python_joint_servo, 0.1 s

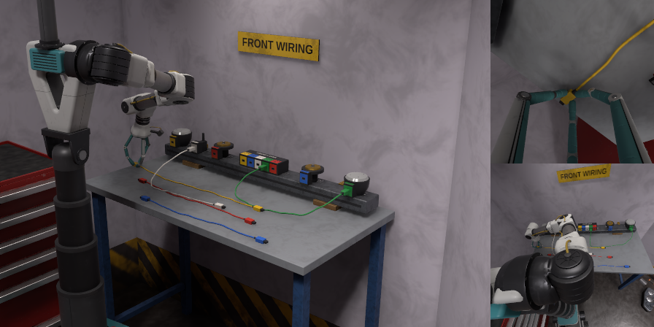R joints 70 1 -104 75 74 -55 -102, 559 206 25, 5 27 -96, -100 0 -5, 16, tips 0 -18 198, 10 7 197, -11 7 197. Torso joints 527. Base. Camera -1344 -1517 885, 81 50 -32, 52 -85 0
arm.servo_j([1.225, 0.026, -1.816, 1.307, 1.292, -0.968, -1.784])
arm.gripper.move(0.016)
arm.move_thumb(0.000, -0.018, 0.198)
arm.move_index(0.010, 0.007, 0.197)
arm.move_middle(-0.011, 0.007, 0.197)
torso.move(0.527)
base.move(0.000, 0.000, 0.000)

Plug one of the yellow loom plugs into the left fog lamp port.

arm.servo_j([1.278, 0.041, -1.795, 1.420, 1.241, -1.035, -1.549])
arm.gripper.move(0.001)
arm.move_thumb(0.000, -0.005, 0.194)
arm.move_index(0.006, -0.002, 0.195)
arm.move_middle(-0.006, -0.004, 0.194)
